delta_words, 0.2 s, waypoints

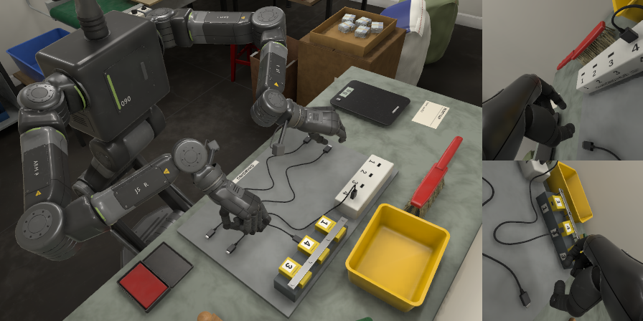R -47 700 470, -2 95 -32, 98 -4 -20, 13, tips 18 27 106, 17 67 107, 6 43 74, -10 40 66, -21 39 59. L 192 685 739, 39 86 33, -91 32 25, 15, tips 15 -26 124, 15 -68 125, 6 -43 74, -10 -40 66, -21 -39 60. Base. Camera 790, -6 71 70, 100 8 0

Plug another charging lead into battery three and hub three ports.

R left 30 down 39 away 2 cw 22 open 1t500500500i500501500m500500499r500500500l500500500 L left 2 down 39 away 41 tipaway 23 cw 17 tipleft 2 close 1t500500500i499501500m500500500r500500499l500500500 B500500500
